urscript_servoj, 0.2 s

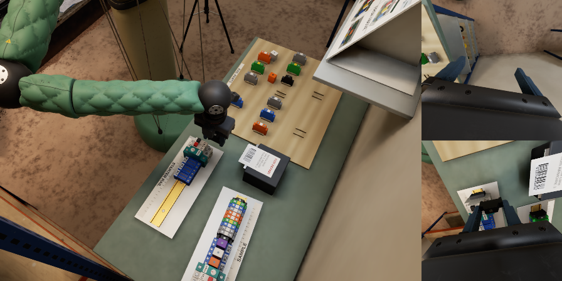R joints 62 55 -76 108 -108 85 -57, 721 -289 124, 1 0 -100, 95 33 1, 47. L joints 6 106 -25 128 91 -65 34, 498 548 253, 0 0 -100, 0 100 0, 110. Torso joints 865. Base. Camera 1075 -625 953, -37 34 -86, 67 74 0
servoj([1.0869, 0.9513, -1.3345, 1.8829, -1.8907, 1.4893, -0.9931]) # right
rq_move(147) # right
servoj([0.1028, 1.8503, -0.4366, 2.2370, 1.5957, -1.1384, 0.5894]) # left
rq_move(0) # left
set_torso([0.865])
set_base([0.000, 0.000, 0.0000])

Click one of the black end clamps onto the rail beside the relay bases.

servoj([1.0776, 1.0173, -1.3223, 1.8594, -1.8720, 1.4645, -1.0774]) # right
rq_move(165) # right
servoj([0.1021, 1.8497, -0.4360, 2.2363, 1.5954, -1.1393, 0.5891]) # left
set_base([0.000, 0.000, 0.0002])
